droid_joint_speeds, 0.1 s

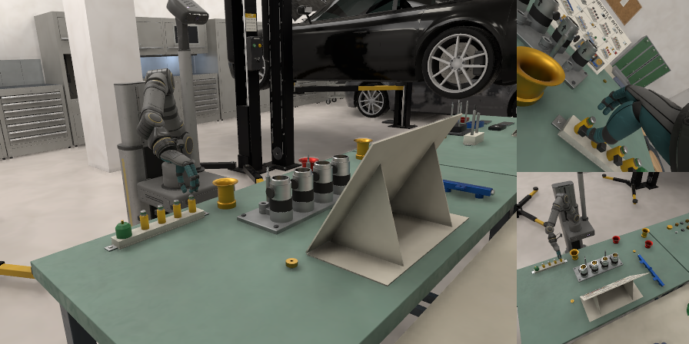R joints 61 15 20 102 53 33 -79, 496 -264 84, 25 -2 -97, 97 -4 25, 37, tips 13 15 104, 18 64 105, 4 64 105. Torso joints 429. Base. Camera 1360 -859 419, -68 68 -28, 71 70 -4

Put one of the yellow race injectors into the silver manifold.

[0.06, 0.05, 0.05, 0.02, 0.14, 0.02, -0.23, 0.54, 0.000, 0.000, 0.000, 0.000, 0.000, 0.000, 0.000, 0.000, 0.000, 0.000, 0.000, 0.000, 0.00]
